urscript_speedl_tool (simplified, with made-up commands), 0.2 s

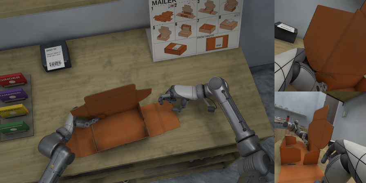R 121 1242 481, -53 81 -27, -84 -44 31, 29, tips 14 18 122, 17 81 123, 6 47 80, -11 43 71. L -182 1255 450, 85 46 25, 24 7 -97, 2, tips 16 -34 133, 24 -53 135, 3 -52 135, -11 -51 129. Base. Camera 1298, 0 91 41, 100 0 0

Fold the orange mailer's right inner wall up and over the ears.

right: speedl(in_tool([0.008, -0.048, -0.005, 0.19, -0.19, -0.69]), a=5)
right: rq_move(191)
right: set_thumb([-0.002, 0.010, 0.010])
right: set_index([0.005, -0.019, 0.001])
right: set_middle([0.000, 0.000, 0.000])
right: set_ring([0.000, 0.000, 0.000])
left: speedl(in_tool([0.000, 0.000, 0.000, 0.00, 0.00, 0.00]), a=5)
left: rq_move(255)
left: set_thumb([0.000, 0.000, 0.000])
left: set_index([0.000, 0.000, 0.000])
left: set_middle([0.000, 0.000, 0.000])
left: set_ring([0.000, 0.000, 0.000])
set_base([0.000, 0.000, 0.00])
